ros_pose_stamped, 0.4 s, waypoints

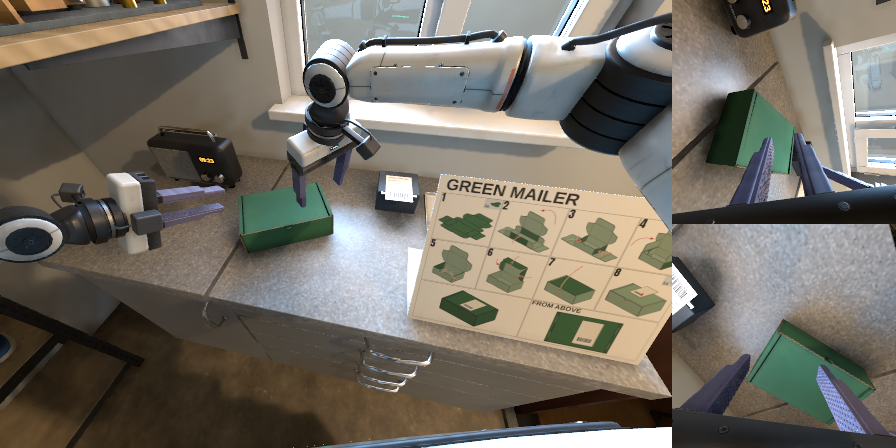R 574 -5 165, 29 9 -95, -57 82 -9, 95. L 553 220 169, 69 -59 -41, 31 -27 91, 30. Base. Head -5 47. Camera 149 -6 502, 68 -6 -73, -8 -100 0
right_pose: {position: {x: 0.5735, y: -0.0054, z: 0.1654}, orientation: {x: -0.302, y: 0.941, z: 0.000, w: 0.154}}
right_gripper: {position: 0.0946}
left_pose: {position: {x: 0.5535, y: 0.2204, z: 0.1686}, orientation: {x: 0.766, y: 0.348, z: 0.226, w: 0.491}}
left_gripper: {position: 0.0300}
base: {forward: 0.0000, left: 0.0000, turn_left: 0.000}
head: {pan: -0.082, tilt: 0.820}

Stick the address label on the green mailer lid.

right_pose: {position: {x: 0.6183, y: 0.0512, z: 0.1954}, orientation: {x: -0.622, y: 0.748, z: -0.001, w: 0.230}}
right_gripper: {position: 0.0204}
left_pose: {position: {x: 0.5319, y: 0.2021, z: 0.1736}, orientation: {x: 0.732, y: 0.357, z: 0.254, w: 0.521}}
base: {forward: 0.0000, left: 0.0000, turn_left: -0.001}
